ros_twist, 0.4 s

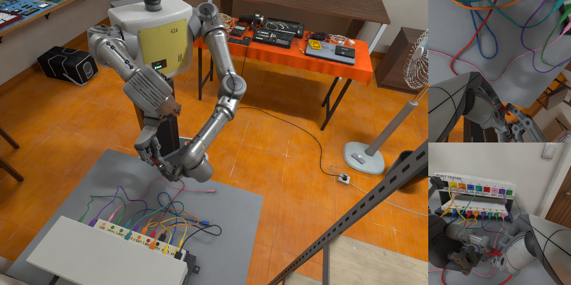R 404 -254 114, 46 0 -89, 23 -97 11, 2, tips 16 37 134, 17 63 135, 7 47 76, -11 43 68. L 418 -245 111, -96 -29 0, -3 10 99, 0, tips 18 -41 122, 19 -61 124, 7 -48 67, -11 -47 60. Base. Camera 998 -435 923, -50 42 -76, 60 80 4

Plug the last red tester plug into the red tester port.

right_twist: {linear: {x: 0.000, y: 0.000, z: 0.000}, angular: {x: 0.00, y: 0.00, z: 0.00}}
right_gripper: {position: 0.000}
right_thumb: {thumb_x: 0.000, thumb_y: 0.000, thumb_z: 0.000}
right_index: {index_x: 0.000, index_y: 0.000, index_z: 0.000}
right_middle: {middle_x: 0.000, middle_y: 0.001, middle_z: -0.012}
right_ring: {ring_x: 0.000, ring_y: 0.003, ring_z: -0.010}
left_twist: {linear: {x: 0.000, y: 0.000, z: 0.000}, angular: {x: 0.00, y: 0.00, z: 0.00}}
left_gripper: {position: 0.000}
left_thumb: {thumb_x: -0.002, thumb_y: 0.019, thumb_z: 0.006}
left_index: {index_x: -0.002, index_y: -0.020, index_z: 0.010}
left_middle: {middle_x: 0.000, middle_y: 0.000, middle_z: 0.000}
left_ring: {ring_x: 0.000, ring_y: 0.000, ring_z: 0.000}
cmd_vel: {linear: {x: 0.000, y: 0.000}, angular: {z: 0.000}}
